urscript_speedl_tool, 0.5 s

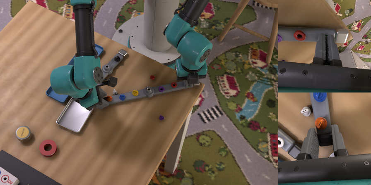R -97 1279 705, 48 87 12, 25 0 -97, 27. L 193 1267 775, 0 100 0, 99 0 11, 3. Camera 1301, 2 87 50, 100 -2 0

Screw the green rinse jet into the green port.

speedl(in_tool([0.000, 0.000, 0.000, 0.00, 0.00, 0.00]), a=5) # right
rq_move(255) # right
speedl(in_tool([0.000, 0.000, -0.002, 0.00, 0.00, 0.19]), a=5) # left
rq_move(255) # left
